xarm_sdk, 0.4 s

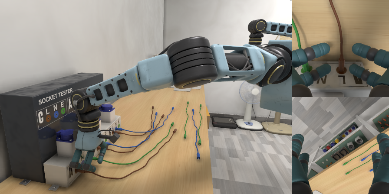R 346 -248 269, 0 0 -100, 0 100 0, 112, tips 19 -66 131, 19 66 131, -19 66 131, -19 -66 131. L 330 656 37, 0 1 -100, -65 76 0, 28, tips 19 23 109, 19 -22 109, -19 -22 109, -19 22 108. Base. Camera -223 856 416, 78 -57 -26, -59 -81 0
right.set_servo_cartesian([346.0, -247.8, 268.6, -179.8, -0.2, -180.0])
right.set_gripper_position(850)
right.move_thumb(18.6, -65.9, 131.2)
right.move_index(18.6, 65.7, 131.2)
right.move_middle(-18.6, 65.7, 131.2)
right.move_ring(-18.6, -65.7, 131.2)
left.set_servo_cartesian([330.3, 656.1, 37.3, 179.8, 0.4, -139.2])
left.set_gripper_position(216)
left.move_thumb(18.6, 22.9, 108.8)
left.move_index(18.6, -21.6, 108.8)
left.move_middle(-18.6, -22.0, 108.6)
left.move_ring(-18.6, 21.7, 108.5)
base.move(0.0, 0.0, 0.0)

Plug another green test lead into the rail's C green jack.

right.set_servo_cartesian([344.9, -249.2, 268.6, -179.9, -0.1, -180.0])
left.set_servo_cartesian([340.1, 553.7, 60.6, 179.6, 0.0, -120.4])
left.set_gripper_position(234)
left.move_thumb(18.5, 23.2, 108.6)
left.move_index(18.6, -24.4, 109.3)
left.move_middle(-18.6, -23.9, 108.7)
left.move_ring(-18.6, 23.7, 108.5)
base.move(-0.1, 0.0, 0.0)
